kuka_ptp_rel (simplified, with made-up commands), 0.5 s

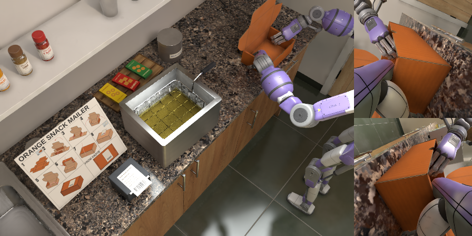R joints 41 22 -25 77 64 -58 -92, 573 -112 939, 60 3 -80, -2 100 3, 31, tips 15 23 125, 21 69 125, 5 69 125, -13 70 122. L joints 43 27 -34 79 67 -52 -87, 568 113 938, 60 -2 -80, 0 100 -3, 33, tips 14 -23 124, 21 -71 125, 3 -70 126, -13 -70 122. Torso joints 535. Base. Camera 24 1225 2234, 38 -40 -83, -73 -68 -1

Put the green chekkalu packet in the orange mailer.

R: PTP_REL {A1 3.47, A2 0.77, A3 0.99, A4 3.59, A5 -0.33, A6 -7.44, A7 6.22}
R: GRIP(35.9)
R: SET_thumb({thumb_x 0.3, thumb_y -1.8, thumb_z 0.5})
R: SET_index({index_x 0.0, index_y 2.8, index_z 0.0})
R: SET_middle({middle_x -0.2, middle_y 3.0, middle_z 0.0})
R: SET_ring({ring_x 0.0, ring_y 2.9, ring_z 0.0})
L: PTP_REL {A1 3.76, A2 1.52, A3 0.53, A4 3.40, A5 0.67, A6 -6.35, A7 6.22}
L: GRIP(36.2)
L: SET_thumb({thumb_x 0.0, thumb_y 1.0, thumb_z 0.5})
L: SET_index({index_x -0.3, index_y -2.1, index_z 0.4})
L: SET_middle({middle_x 0.7, middle_y -1.7, middle_z 0.4})
L: SET_ring({ring_x 0.0, ring_y -2.9, ring_z 0.0})
